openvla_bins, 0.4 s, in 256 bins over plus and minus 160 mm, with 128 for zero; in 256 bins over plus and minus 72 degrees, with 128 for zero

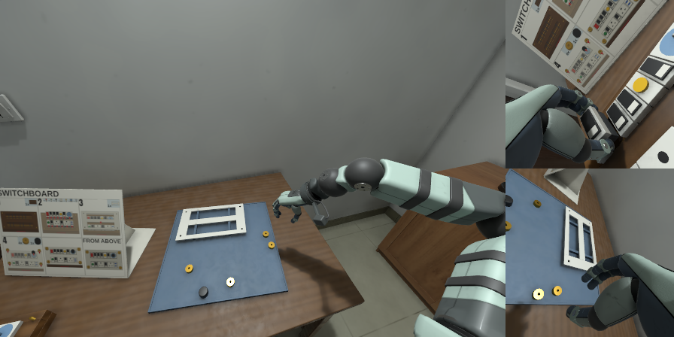R 106 156 541, 0 82 58, -87 -29 40, 35, tips 13 15 104, 20 63 105, 5 63 105, -9 34 56. L -754 408 380, -14 74 66, 18 68 -71, 38, tips 13 -13 104, 20 -64 105, 5 -63 105, -9 -36 47. Base. Camera 1413, 0 -81 -59

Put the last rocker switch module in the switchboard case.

128 128 128 128 128 128 112 128 128 128 128 128 128 128 128 128 128 128 128 128 133 132 128 128 128 71 128 128 128 128 128 128 128 128 128 128 128 128 128 128 128
